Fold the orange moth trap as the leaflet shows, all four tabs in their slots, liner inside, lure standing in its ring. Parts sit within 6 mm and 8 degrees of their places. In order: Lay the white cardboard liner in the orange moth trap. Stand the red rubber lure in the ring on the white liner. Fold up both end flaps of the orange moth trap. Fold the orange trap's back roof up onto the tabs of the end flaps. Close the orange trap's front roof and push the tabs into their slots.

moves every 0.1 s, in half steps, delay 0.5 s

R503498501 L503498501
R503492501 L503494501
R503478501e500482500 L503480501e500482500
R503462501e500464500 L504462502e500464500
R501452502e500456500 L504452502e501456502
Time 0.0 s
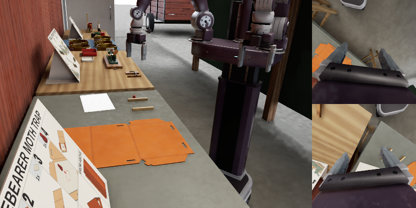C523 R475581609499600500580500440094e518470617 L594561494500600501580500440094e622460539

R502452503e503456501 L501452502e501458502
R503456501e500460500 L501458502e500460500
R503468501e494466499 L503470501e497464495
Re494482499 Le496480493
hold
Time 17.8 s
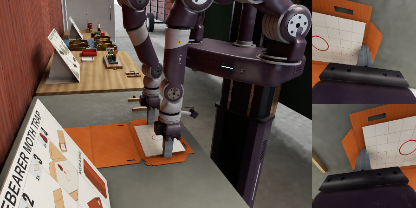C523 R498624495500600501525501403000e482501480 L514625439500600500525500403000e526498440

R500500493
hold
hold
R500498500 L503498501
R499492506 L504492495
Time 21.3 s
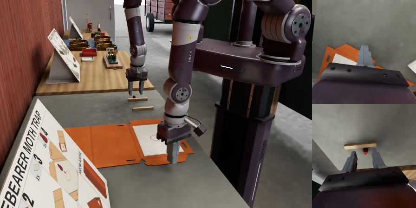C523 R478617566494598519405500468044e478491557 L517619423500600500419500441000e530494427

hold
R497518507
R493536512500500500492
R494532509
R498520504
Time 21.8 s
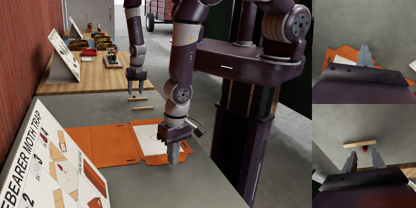C523 R477617567494598520404500471044e478491558 L517620423500600500418500442000e530494427

R502508499
hold
hold
R503498501501500502475
hold
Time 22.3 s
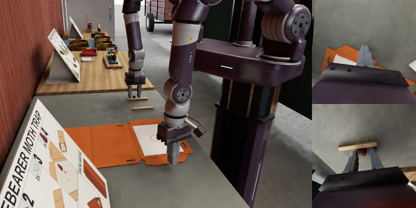C523 R476623569494598520404500471036e477497559 L517620423500600500418500442000e530494427

hold
hold
hold
hold
R501464497
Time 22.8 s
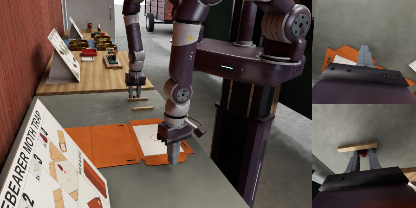C523 R476624569494598520404500471016e477498559 L517620423500600500418500442000e530494427

R502436492500496500500
R502448473499484498500
R498474456499474498500
R495492448500468500500
R497498443500464500500
R494500439498462501500
R496500438498462501500
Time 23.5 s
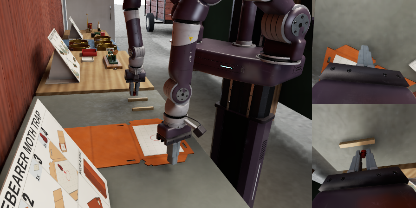C523 R476617568493598520405500470017e478491558 L517620423500600500418500442000e530494427

R497498440498464501500
R498498442498464501500
R498500442498464501500
R500500441498464501500
R499498439500462500500
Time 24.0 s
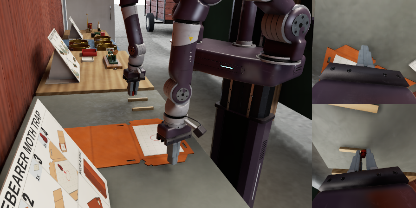C523 R474614554488598518418501442017e474489546 L517620423500600500418500442000e530494427

R499498439500462500500
R500500441497464499500
R503500441497464499500
R503500441498462501500
R503498441498462501500
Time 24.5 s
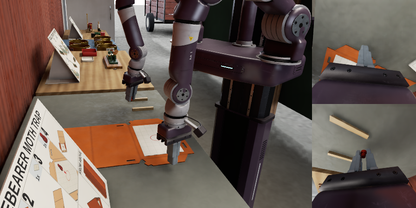C523 R473614537483598513442500418017e471490532 L517620423500600500418500442000e530494427

R505498442497464499500
R507500441497464499500
R508500442500462500500
R512500445500462500500
R516498444497464499500
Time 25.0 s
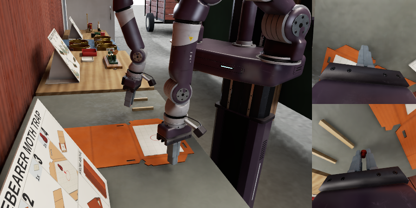C523 R472615521480598506474501403017e471491516 L517620423500600500418500442000e530494427

R519498445497464499500
R523500447500462500500
R528500447500462500500
R530498447497464499500
R534498450497464499500
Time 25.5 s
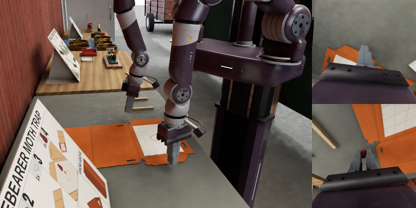C523 R474615505479598499509501400017e474491501 L517620423500600500418500442000e530494427

R540500451499462498500
R542500451499462498500
R545500452499464498500e535504451
R548500453499464498500
R549500454497462499500
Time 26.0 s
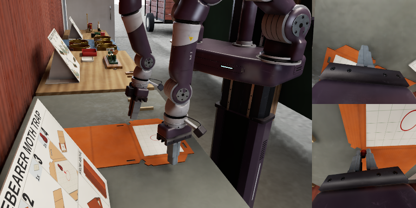C523 R480615490481598492543501410017e481491487 L517620423500600500418500442000e530494427

R549500454498462501500
R546498454500464500500
R544500457499466498500
R529504474499478498500
R511506491
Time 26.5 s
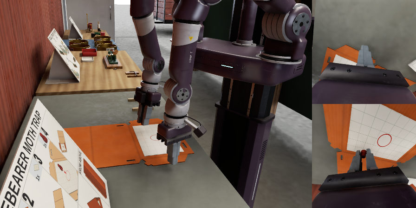C523 R492615477485598486571501430017e491491474 L517620423500600500418500442000e530494427

hold
hold
hold
hold
hold
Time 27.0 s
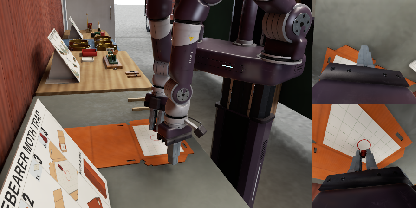C523 R503616466490598482589501454017e504492465 L517620422500600500418500442000e530494427

hold
R501500502
R499500503
hold
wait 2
R502510503
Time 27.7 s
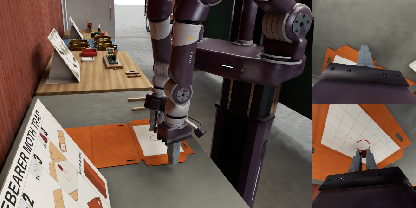C523 R503617465490598482589500454017e503492465 L517620422500600500418500442000e530494427

R502520503
R502522503
R502520503
R501516502
R501512502500500500517
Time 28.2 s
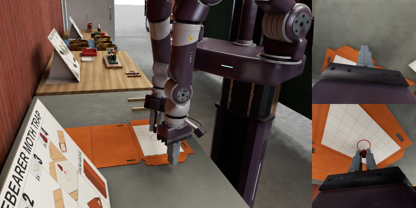C523 R503617466490598482589500454017e503492465 L517620423500600500418500442000e530494427

hold
hold
hold
L501498502
hold
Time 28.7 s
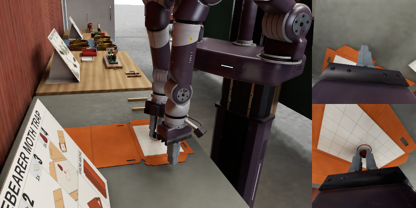C523 R503623466491598482589500454017e502499464 L517620422500600500418500442000e530494427

hold
R500470504
R497446514500498500492
R491462546504490500500
R484490579509480496484
R481502596511478495500
R480502598512478497492
R480502598512478497500
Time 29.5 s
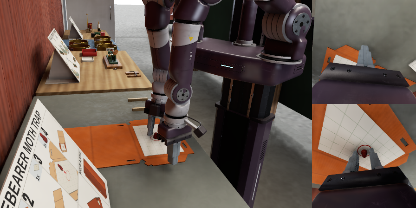C523 R503621467491598482589500454034e502497464 L517620423500600500418500442000e530494427

R482504597514476496496
R482508597515476497500
R481512593513478499495 L503502501
R488524570511486498500 L501516502
R495532541509492499500 L500530504
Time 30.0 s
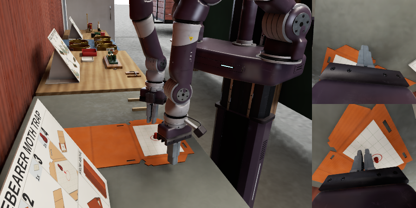C523 R498617486496599488595500469010e486493479 L517620423500600500418500442000e530494427

R499524517 L501528502
R500514504 L502518499
R503512501 L503510498
R503510501 L503510501
hold
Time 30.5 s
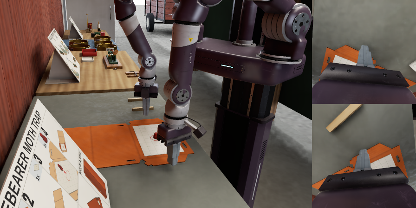C523 R493620510500600498599499488000e471497506 L517621423500600500418500442000e529495427

R502502499
hold
hold
R497502499500498500500 L504506502
R494500502 L503502505
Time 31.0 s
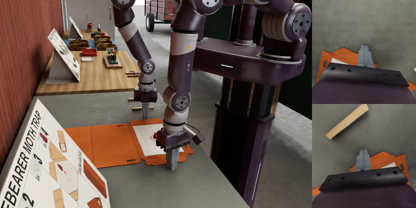C523 R492625513500600500599500490000e470503507 L517625423500600500418500442000e528499427

R493500497 L503502508
R497500495 L502502511
R501500494 L500502512
R503500493 L500502512
R505500492 L500502512
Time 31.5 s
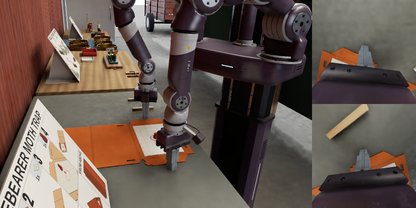C523 R492625513500600500600500490000e470503507 L517625423500600500418500442000e528499427

R505500492 L499502510
hold
hold
R504500495 L499500510
R505498492
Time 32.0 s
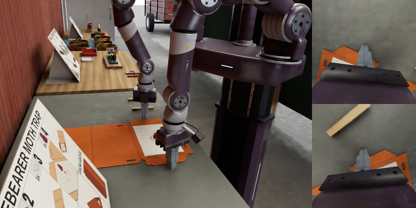C523 R491625511500600500600500491000e470502506 L516625425500600500418500442000e528499428

R505496492 L500496512
R505492492 L499492513
R505488490 L499490513
R505488490 L501488513
R505488490 L503488515
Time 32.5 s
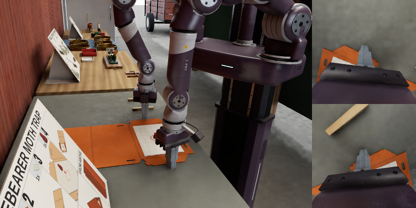C523 R492625511500600501600501490000e471502504 L516625425501600500418500442000e528499429

R505488490 L503488515
R506488487 L501488516
R506488487 L501490516
R506490487 L499492517
R506490484 L500492519
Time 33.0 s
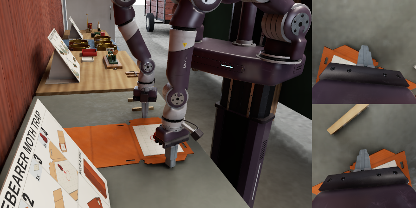C523 R492624511499600502600501490000e471500503 L516624425500600499419500441000e528498430

R507492481 L500492522
R507496481 L500496522
R506500487 L501502516
hold
hold
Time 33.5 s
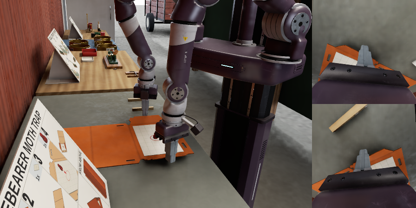C523 R492620510499600502600501490000e472497502 L516620427500600499419500442000e529494431

hold
hold
R504500488 L500500514
R508496478 L497496525
R508494476 L497496528
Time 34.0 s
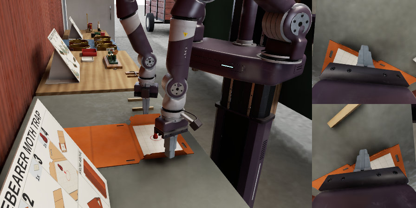C523 R493618507500600501600500490000e474494499 L515618429500600499418500442000e529493433

R508494476 L497496525
R506498477 L498498523
R508502478 L495500522
R508506478 L495504522
R507508481 L497506521
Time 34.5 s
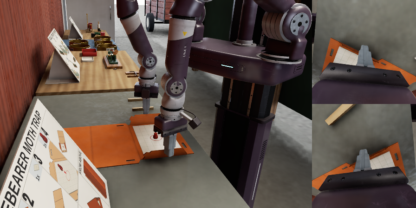C523 R493618505500600501600500490000e475494496 L514618432500600500418500442000e528492435

R506512484 L496510519
R506514484 L497514518
R506518487 L496516517
R505518490 L499516513
R504512495 L500510507
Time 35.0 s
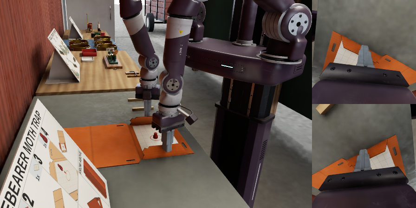C523 R495618499500600500600500490000e479493489 L513618437501600500418500442000e527492440

hold
hold
L501500502
hold
hold
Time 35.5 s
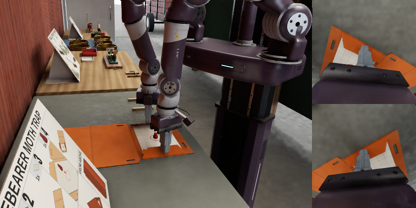C523 R496621495500600500600500490000e481497484 L512621442500600500418500442000e526496443

hold
hold
hold
hold
hold
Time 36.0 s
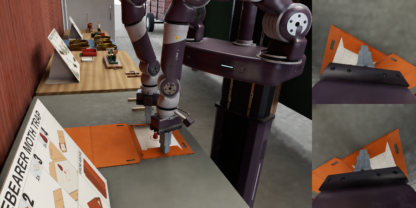C523 R496622495500600500600500490000e481498483 L512622442500600500418500442000e525496443

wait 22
R501498502500502500500 L502498499500498500500
R500488507500512500500 L503488493500486500500
R498478516500526500500 L505478485500474500500
R496478524503534501500 L509478477500468500500
R494482528503536501500 L510484472500464500500
R494488532500536500500 L512490466500462500500
R492494536500538500500 L512494464500462500500
R492498539501538502500 L513496461498462501500
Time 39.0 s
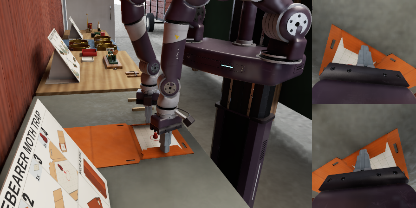C523 R496621495500600500599500487000e481497484 L512621441501600500421500439000e526495443

R492500539501538502500 L513498461498462501500
R493500538500536500500 L512500464500466500500
R494500532500530500500 L510502467500470500500
R497500521503520501500 L508500478500478500500
R499498510503510501500 L507498488500490500500
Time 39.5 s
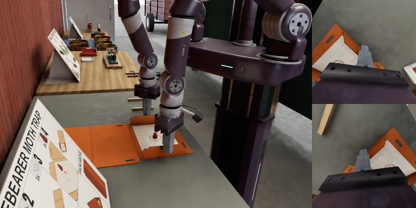C523 R494617503500600500589499454000e476493495 L514617433501600500446501416000e528492436

L504498495
R503498501
hold
hold
hold
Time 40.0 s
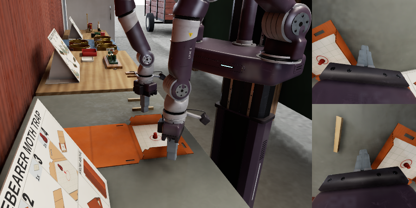C523 R491617512500600500572500430000e472494508 L516617425500600500474500404000e530492429

hold
hold
R489472479500488500500 L526500507496490512500
R472450454500474500500 L549502516494480523500
R468458435500466500500 L561502520494478528500
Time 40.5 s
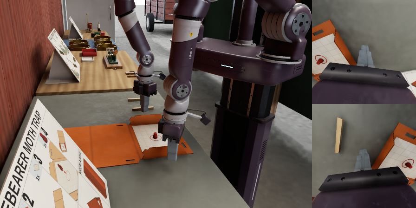C523 R491617513500600500571500429000e472493508 L517617424500600500474500403000e531492428

R465480423500464500500 L561500520497478528500
R455492419498466501500 L555500519497478525500
R446498423497466499500 L550500518500480522500
R437502431499466498500 L535500521510482512500
R431504437500466500500 L520500523521482503500
R426504441498466501500 L511502524528484496500
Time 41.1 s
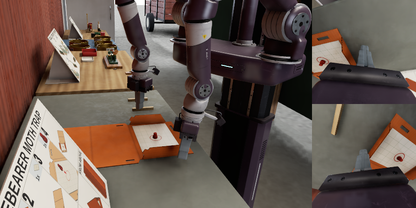C523 R485610502500600501583500444000e476484499 L526618427484599495488493401000e533491429

R424504444498466501500 L508502523532484494500
R424506444500466500500 L505500523532484494500
R424506444498466501500 L505498523532486494500
R424506444499466503500 L508498523532486494500
R422506445499468503500 L505500523533484496500
